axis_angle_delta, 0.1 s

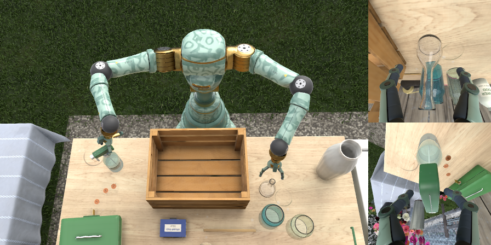R 411 -412 1095, 23 -35 -91, 82 57 -1, 44, tips 0 -29 96, 0 25 96. L 500 275 989, 41 -6 -91, 14 99 0, 79, tips 0 46 97, 0 -44 98. Camera 877 10 2382, -41 -7 -91, -2 100 -7

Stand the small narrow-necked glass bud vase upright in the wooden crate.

right position: 0.1 -0.2 -0.5; rotation: 0.07 0.03 1.00 0.5; gripper: 3.4; thumb: 0.0 0.3 0.0; index: 0.0 -0.3 0.0
left position: 1.5 -0.4 -3.5; rotation: -0.30 -0.95 -0.07 0.1; gripper: 8.3; thumb: 0.0 0.2 -0.1; index: 0.0 -0.3 -0.1
